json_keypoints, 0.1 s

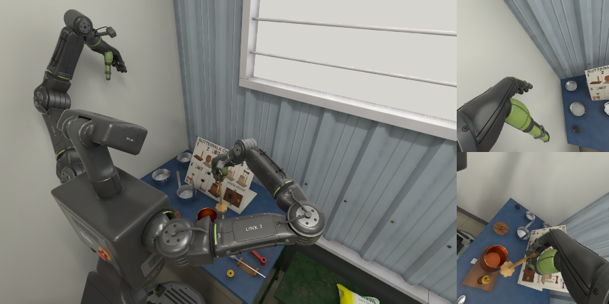R 385 -110 357, 1 1 -100, 20 98 1, 0, tips 15 40 124, 25 56 126, 6 51 124, -10 43 58, -22 41 52. L 393 432 685, 0 0 -100, -92 -39 0, 96, tips 15 12 123, 21 -106 124, 4 -106 125, -13 -107 122, -28 -104 102. Base. Camera -165 -481 961, 70 42 -58, 53 -85 2
{"right": {"points": [384.2, -111.6, 476.7, 383.2, -120.2, 356.6, 387.2, -100.6, 356.8], "thumb": [15.0, 40.1, 124.2], "index": [24.6, 56.1, 125.9], "middle": [5.6, 51.2, 124.5], "ring": [-10.2, 42.5, 57.8], "little": [-21.7, 40.9, 52.3]}, "left": {"points": [393.4, 432.2, 804.5, 339.8, 409.5, 684.6, 446.7, 454.6, 684.4], "thumb": [15.0, 12.0, 123.1], "index": [21.1, -105.7, 124.2], "middle": [4.0, -106.2, 125.3], "ring": [-12.5, -106.9, 121.5], "little": [-28.1, -104.4, 102.2]}, "base": [0.0, 0.0, 0.000]}

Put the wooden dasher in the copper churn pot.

{"right": {"points": [352.8, -82.8, 484.8, 352.9, -91.6, 364.7, 354.1, -71.6, 364.9], "thumb": [16.0, 47.1, 122.2], "index": [23.5, 51.9, 124.6], "middle": [5.8, 49.5, 124.4], "ring": [-10.6, 41.8, 58.4], "little": [-21.4, 41.0, 52.2]}, "left": {"points": [393.5, 432.5, 804.5, 339.9, 409.8, 684.6, 446.8, 454.9, 684.4]}}
